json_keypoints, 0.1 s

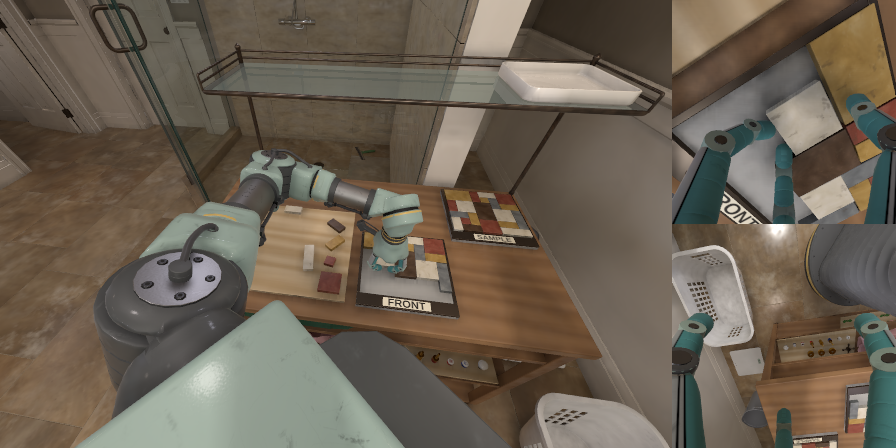R 367 -265 235, 0 0 -100, 0 100 0, 142, tips 0 -82 147, 71 41 147, -71 41 147. L 463 271 31, 11 9 -99, 77 63 15, 57, tips 0 74 147, 16 -9 147, -16 -9 149. Base. Head 47 46. Camera 80 59 622, 47 51 -72, 73 -68 0
{"right": {"points": [367.1, -264.6, 354.7, 366.9, -345.6, 234.6, 366.9, -183.5, 234.7], "thumb": [0.0, -81.8, 146.7], "index": [70.7, 40.8, 146.7], "middle": [-70.7, 40.8, 146.7]}, "left": {"points": [449.1, 259.2, 149.4, 492.5, 294.7, 36.5, 433.1, 246.3, 25.0], "thumb": [0.0, 73.8, 146.6], "index": [15.5, -9.4, 147.0], "middle": [-15.8, -9.2, 148.7]}, "base": [0.0, 0.0, 0.000], "head": [0.824, 0.798]}

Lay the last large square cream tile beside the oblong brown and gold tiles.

{"right": {"points": [366.9, -264.8, 354.7, 366.6, -345.7, 234.6, 366.6, -183.6, 234.8]}, "left": {"points": [454.0, 262.7, 149.1, 497.5, 298.4, 36.3, 438.0, 249.8, 24.7], "index": [15.3, -9.1, 146.8], "middle": [-17.3, -8.7, 148.7]}}
